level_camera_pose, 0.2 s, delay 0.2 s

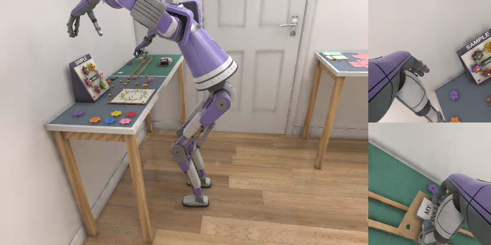R -351 495 1956, 0 100 0, -96 0 27, 22, tips 17 21 106, 17 72 107, 7 45 62, -10 44 56. L -419 166 1132, 0 100 0, 98 0 -17, 96, tips 15 12 123, 21 -106 124, 4 -106 125, -13 -107 122. Base. Camera 1346, -2 48 88, 100 5 0
R412624739500600500404500527022t500500500i500500500m500500500r500500500 L395542533500600500598500483096t500500500i500500500m500500500r500500500 B500500500

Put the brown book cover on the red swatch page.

R418615739500600500417500556007t500506498i501493498
